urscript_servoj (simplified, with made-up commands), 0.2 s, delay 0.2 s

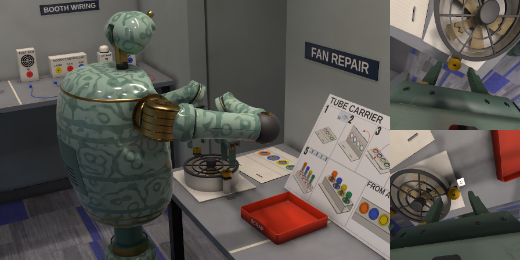R joints 80 18 -91 103 -136 106 62, 390 -26 137, 0 0 -100, -19 -98 0, 61. L joints 42 40 -43 113 113 -143 -150, 404 225 120, 0 1 -100, -97 -22 0, 61. Torso joints 454. Base. Camera -536 -1469 911, 45 82 -36, 87 -50 -4
right: servoj([1.4018, 0.3152, -1.5857, 1.7891, -2.3758, 1.8557, 1.0782])
right: rq_move(114)
left: servoj([0.7282, 0.6899, -0.7556, 1.9708, 1.9774, -2.4919, -2.6111])
left: rq_move(114)
set_torso([0.454])
set_base([0.000, 0.000, 0.0000])

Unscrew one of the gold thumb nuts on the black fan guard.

right: servoj([1.2758, 0.2921, -1.4956, 1.7684, -2.5280, 1.9582, 1.7371])
left: servoj([0.7151, 0.6854, -0.7420, 1.9703, 1.9681, -2.4875, -2.6368])
set_base([0.000, 0.000, -0.0001])
